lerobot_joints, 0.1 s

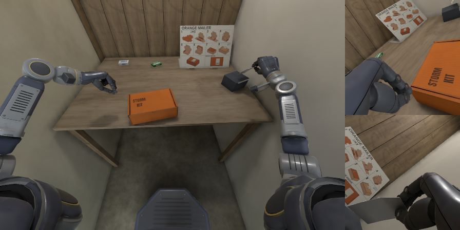R joints 53 58 -43 62 93 -19 -70, 732 -464 180, 86 -17 -49, 52 26 82, 0, tips 15 39 123, 24 50 125, 5 51 124, -10 42 57, -22 41 51. L joints 66 77 -64 82 104 -68 -20, 556 284 148, 10 -34 -93, -82 50 -28, 0, tips 14 -41 124, 24 -48 125, 6 -50 125, -10 -41 61, -21 -40 55. Torso joints 421. Base. Head 0 50. Camera 110 0 498, 64 0 -77, 0 -100 0
{"right_j1.pos": 53.2, "right_j2.pos": 58.3, "right_j3.pos": -43.4, "right_j4.pos": 61.5, "right_j5.pos": 93.0, "right_j6.pos": -18.7, "right_j7.pos": -70.2, "right_grip.pos": 0, "right_thumb_x.pos": 14.6, "right_thumb_y.pos": 39.2, "right_thumb_z.pos": 123.2, "right_index_x.pos": 24.0, "right_index_y.pos": 50.4, "right_index_z.pos": 125.2, "right_middle_x.pos": 5.4, "right_middle_y.pos": 50.8, "right_middle_z.pos": 123.6, "right_ring_x.pos": -9.9, "right_ring_y.pos": 41.8, "right_ring_z.pos": 56.7, "right_little_x.pos": -21.7, "right_little_y.pos": 41.3, "right_little_z.pos": 51.4, "left_j1.pos": 66.4, "left_j2.pos": 76.9, "left_j3.pos": -63.9, "left_j4.pos": 81.6, "left_j5.pos": 103.5, "left_j6.pos": -67.8, "left_j7.pos": -20.0, "left_grip.pos": 0, "left_thumb_x.pos": 14.5, "left_thumb_y.pos": -40.8, "left_thumb_z.pos": 123.9, "left_index_x.pos": 23.9, "left_index_y.pos": -48.0, "left_index_z.pos": 124.9, "left_middle_x.pos": 6.2, "left_middle_y.pos": -49.7, "left_middle_z.pos": 124.8, "left_ring_x.pos": -9.7, "left_ring_y.pos": -41.1, "left_ring_z.pos": 60.9, "left_little_x.pos": -21.3, "left_little_y.pos": -39.8, "left_little_z.pos": 54.9, "t1.pos": 420.9, "forward.pos": 0.0, "left.pos": 0.0, "turn_left.pos": 0.0, "pan.pos": 0.1, "tilt.pos": 49.8}

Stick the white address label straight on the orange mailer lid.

{"right_j1.pos": 53.1, "right_j2.pos": 58.4, "right_j3.pos": -43.1, "right_j4.pos": 61.5, "right_j5.pos": 92.9, "right_j6.pos": -18.9, "right_j7.pos": -70.1, "right_grip.pos": 0, "right_thumb_x.pos": 16.2, "right_thumb_y.pos": 46.8, "right_thumb_z.pos": 120.7, "right_index_x.pos": 22.5, "right_index_y.pos": 45.4, "right_index_z.pos": 123.0, "right_middle_x.pos": 5.2, "right_middle_y.pos": 45.2, "right_middle_z.pos": 120.9, "right_ring_x.pos": -10.2, "right_ring_y.pos": 41.7, "right_ring_z.pos": 56.8, "right_little_x.pos": -21.4, "right_little_y.pos": 41.3, "right_little_z.pos": 51.2, "left_j1.pos": 66.4, "left_j2.pos": 76.9, "left_j3.pos": -63.9, "left_j4.pos": 81.5, "left_j5.pos": 103.5, "left_j6.pos": -67.8, "left_j7.pos": -20.0, "left_grip.pos": 0, "left_thumb_x.pos": 15.0, "left_thumb_y.pos": -44.1, "left_thumb_z.pos": 122.9, "left_index_x.pos": 24.2, "left_index_y.pos": -49.6, "left_index_z.pos": 124.7, "left_middle_x.pos": 6.3, "left_middle_y.pos": -49.5, "left_middle_z.pos": 124.6, "left_ring_x.pos": -9.8, "left_ring_y.pos": -41.2, "left_ring_z.pos": 60.5, "left_little_x.pos": -20.7, "left_little_y.pos": -39.8, "left_little_z.pos": 55.0, "t1.pos": 420.4, "forward.pos": 0.0, "left.pos": 0.0, "turn_left.pos": 0.0, "pan.pos": 0.1, "tilt.pos": 49.8}
